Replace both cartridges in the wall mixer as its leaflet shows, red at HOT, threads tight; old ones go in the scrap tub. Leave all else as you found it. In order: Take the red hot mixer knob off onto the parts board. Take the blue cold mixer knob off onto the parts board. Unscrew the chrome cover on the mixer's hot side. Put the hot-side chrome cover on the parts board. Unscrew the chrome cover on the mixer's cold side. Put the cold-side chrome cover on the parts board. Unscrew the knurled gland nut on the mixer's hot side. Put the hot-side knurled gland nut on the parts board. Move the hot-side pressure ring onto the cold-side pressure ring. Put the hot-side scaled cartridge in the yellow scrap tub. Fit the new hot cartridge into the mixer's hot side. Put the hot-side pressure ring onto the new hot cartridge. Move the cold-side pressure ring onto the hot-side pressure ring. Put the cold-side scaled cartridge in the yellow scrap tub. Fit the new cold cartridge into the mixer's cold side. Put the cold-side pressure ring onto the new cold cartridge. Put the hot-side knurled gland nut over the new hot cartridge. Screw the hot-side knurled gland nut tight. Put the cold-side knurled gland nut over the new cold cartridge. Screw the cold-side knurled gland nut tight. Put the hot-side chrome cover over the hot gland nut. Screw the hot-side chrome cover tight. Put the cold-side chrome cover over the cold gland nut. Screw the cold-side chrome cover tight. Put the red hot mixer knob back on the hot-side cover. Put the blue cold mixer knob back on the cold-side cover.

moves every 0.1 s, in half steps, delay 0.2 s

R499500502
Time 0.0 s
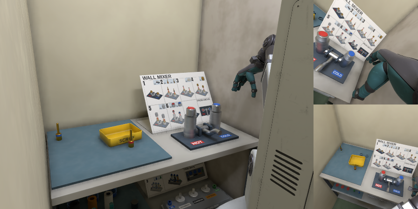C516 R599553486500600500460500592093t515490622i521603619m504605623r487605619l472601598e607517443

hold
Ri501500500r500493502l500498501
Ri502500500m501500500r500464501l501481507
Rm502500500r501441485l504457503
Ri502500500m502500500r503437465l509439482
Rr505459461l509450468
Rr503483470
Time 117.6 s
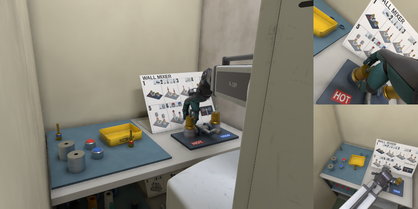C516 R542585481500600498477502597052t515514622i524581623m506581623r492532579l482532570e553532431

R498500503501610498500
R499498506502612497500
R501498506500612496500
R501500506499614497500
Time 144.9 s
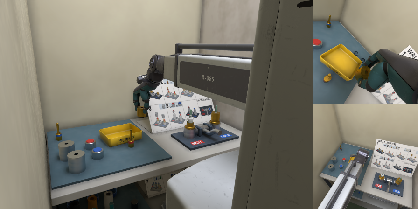C516 R481574475500600500442500582033t515520622i523567623m506569623r492528564l483531556e508524431

R390526488502522501500
R390526488501522503500
R392526488499522502500
R392528488500522500500
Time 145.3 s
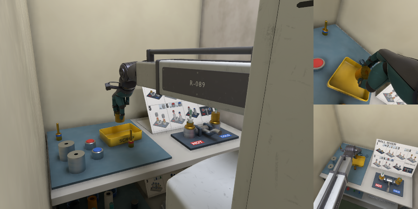C516 R460579472501600500454500589033t515520622i523567623m506569623r492528564l483531556e490527429

R392530488500524500500
R403540489499524502500
R415550492501522503500
R445554494502518501500
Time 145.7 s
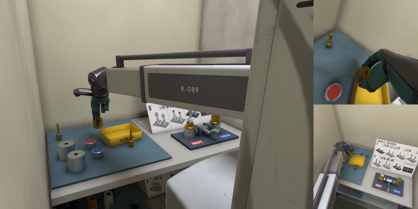C516 R434586469501600500472501596033t515520622i523567623m506569623r492528564l483531556e460535426

R473554498500516500500
R494544499
R502528501
R503514502
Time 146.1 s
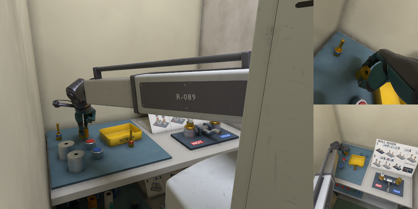C516 R424598468500600500485500599033t515520622i523567623m506569623r492528564l483531556e450544425

hold
hold
Rt500509498i499495499m500495498r500500499
R502500501t500502500i500499500m500499500r500500499l500500501
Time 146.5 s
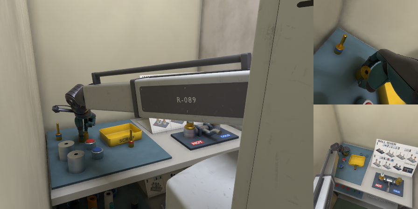C516 R424601468500600500485500599036t515519622i524569623m506571623r492528564l483531556e450546425

Rt500499500i500501500m500501500r499500500l499500500
Rr499500500l501500500
Rt500499500i500501500m500501500r500500499l501500500
R501498503t500499500i500501500m500501500r501500500l501500500
R501482503500502500500t500496500i500504500m500504500
R503464502500504500500t500494500i500509500m500507500r500500503l500501504
R510446504500516500500t500496500r499502509l500500505
R520440505500530500500t500499500m500504500l499501510
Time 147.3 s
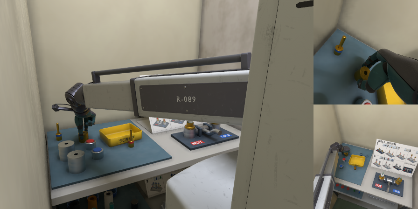C516 R424598468500600500486500599041t515516622i524571623m506573623r493528564l483531556e450545425

R548444511500536500500t500502500r499501505l499500505
R575456516500538500500t500503500r499502506l499501508
R592468522500538500500r499501503l500501502
R598480523498538499500r500501503l500501502
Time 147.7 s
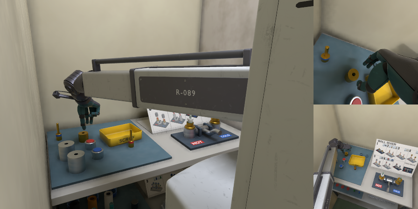C516 R431587470500600500506500600048t515515622i524578623m507578623r492530573l482531564e450535425

R603484524498538499500r500500502l500501502
R603484524501540498500l500501504
R603486524501540498500
R603486524499538497500l500500502
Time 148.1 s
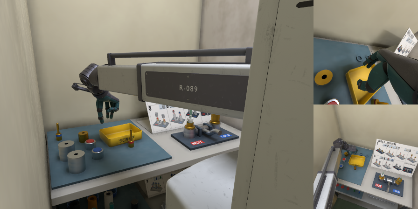C516 R454582474499600500537500593047t515516622i524578623m507578623r491531577l482532568e465530429

R603486524498538499500
R603486524498538499500
R603486524499538497500
R603486524499538497500
